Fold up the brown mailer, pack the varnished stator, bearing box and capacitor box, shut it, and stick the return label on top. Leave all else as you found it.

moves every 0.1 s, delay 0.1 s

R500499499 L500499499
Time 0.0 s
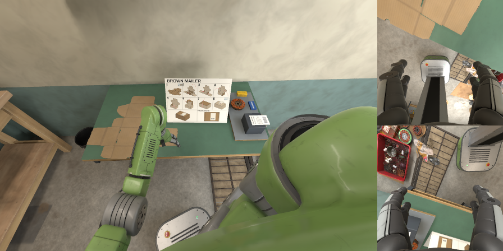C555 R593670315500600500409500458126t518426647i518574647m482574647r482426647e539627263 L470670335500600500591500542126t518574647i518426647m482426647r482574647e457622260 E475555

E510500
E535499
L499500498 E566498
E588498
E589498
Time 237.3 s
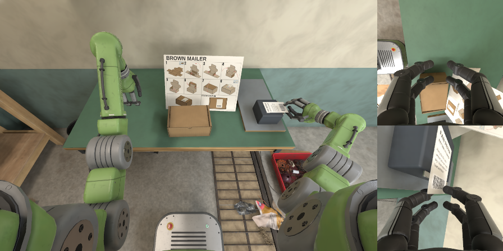C554 R634649389461544581481410540008t518488646i518512646m482512647r482488647e602605288 L441619373500599517496483598025t519521647i518480646m482480646r482520646e447597296 E500554

Rt500505500i500495500m500495500r500505500
Rt500505500i500495500m500495500r500505500
Rt500504500i500495500m500495500r500505500
R499499499t500503498i500495497m500495497r500505497
Rt500507496i500489494m500490494r500511494
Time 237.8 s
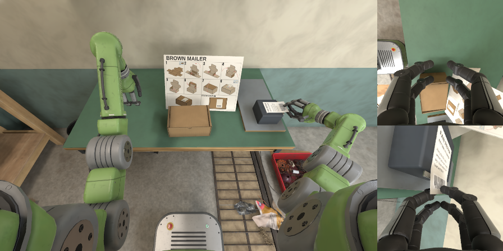C554 R634649389461544581481410540000t518493647i518508647m482507647r482494647e602605288 L441619373500599517496483598025t519521647i518480646m482480646r482520646e447597296 E500554

Rt500511494i500484491m500485491r500515491
Rt500510495
Rt500511495i500485493m500485493r500515493
hold
hold
Rt500510495
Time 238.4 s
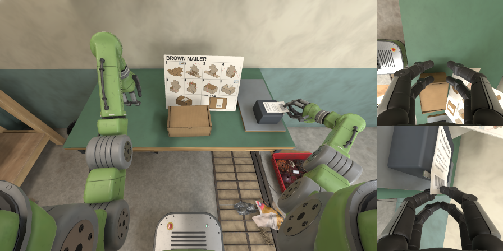C554 R634650389461544581481410540000t518494646i518506646m482506645r482495646e602605288 L441619372500599517496483598025t519521647i518480646m482480646r482520646e447596296 E500554

hold
hold
R500497498501500500500
R500494497503500501500
R500491497505500502500
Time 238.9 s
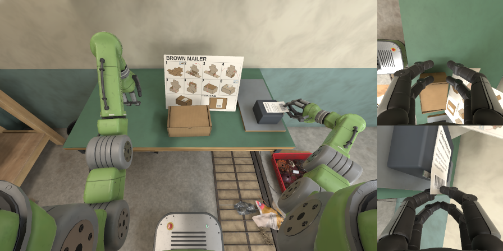C554 R634649389461542582482409538000t518494646i518506646m482506645r482495646e602605288 L441619372500599517496483598025t519521647i518480646m482480646r482520646e447596296 E500554

R500487496506500503500
R501485495506500503500
R501483494506500503500
R501482494507500503500
R502481492507500503500
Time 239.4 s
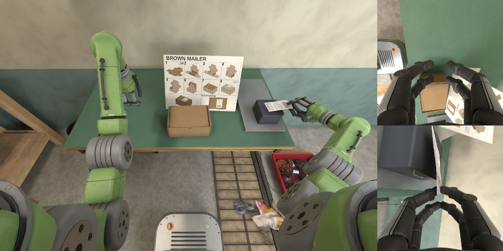C554 R635641387459532586487405529000t518495646i518506646m482506645r482495646e602607286 L441618373500599517496483598025t519521647i518480646m482480646r482520646e447596296 E500554

R503480490507500503500
R503478490508500503500
R502479491507500504500
R502478492506499503500
R501479494
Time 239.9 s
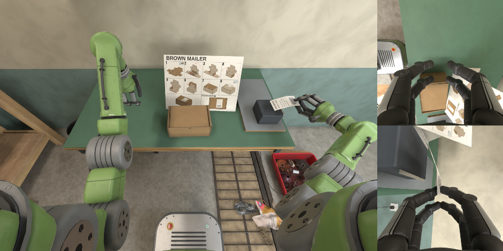C554 R637631383458519589492402518000t518495646i518506646m482506645r482495646e602608282 L441619373500599517496483598025t519521647i518480646m482480646r482520646e447596296 E500554

R500479496502500500500
R500479497
R500479497
R499483498
hold
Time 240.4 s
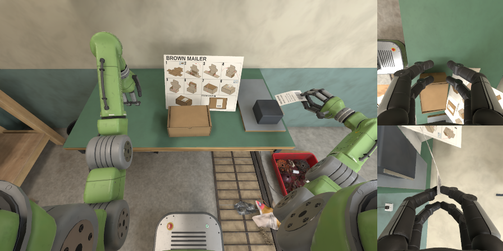C554 R638622382458518589492402516000t518495646i518506646m482506645r482495646e601606281 L441619373500599517496483598025t519521647i518480646m482480646r482520646e447596296 E500554

R499497499
hold
hold
R485498500499499499500
R471498502498499498500
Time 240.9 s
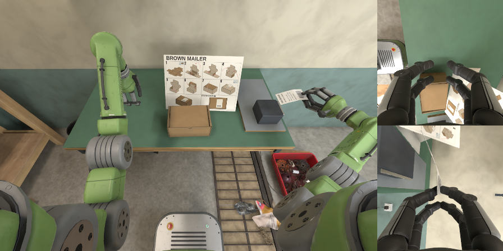C554 R636621382458518589492402516000t518495646i518506646m482506645r482495646e600607281 L441619373500599517496483598025t519521647i518480646m482480646r482520646e447597296 E500554

R461498505498499497500
R460498506498500496500
R458498507498499496500
R456499508497499496500
R452498510496499496500
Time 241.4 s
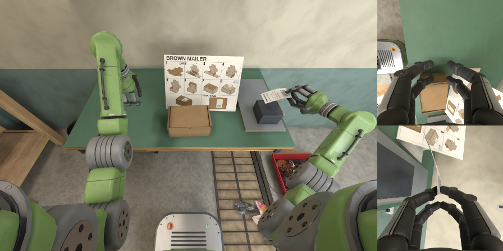C554 R616621386458525587485403521000t518495646i518506646m482506645r482495646e587614278 L441619373500599517496483598025t519521647i518480646m482480646r482520646e447596296 E500554

R449498512495499495500e473503499
R446498513495498495500
R446498514495498495500
R446499513495498495500
R446497513496499495500
